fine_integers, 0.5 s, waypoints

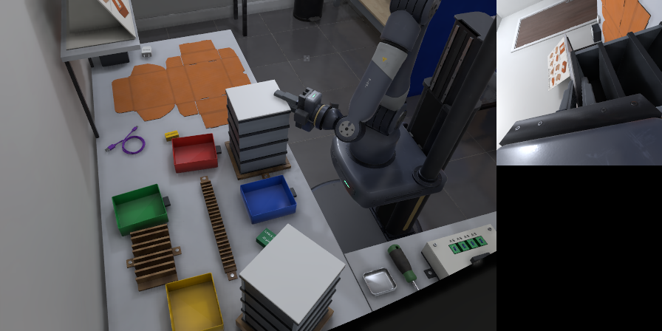R 382 -49 230, 64 -77 0, 1 0 -100, 13. Base. Camera 686 800 969, -16 -64 -76, -97 25 -1
38192,-4868,23041,-6520,18162,-18214,1261,0,0,0

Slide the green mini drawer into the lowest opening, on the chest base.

38180,-4877,22901,-6510,18147,-18229,2961,0,1,0
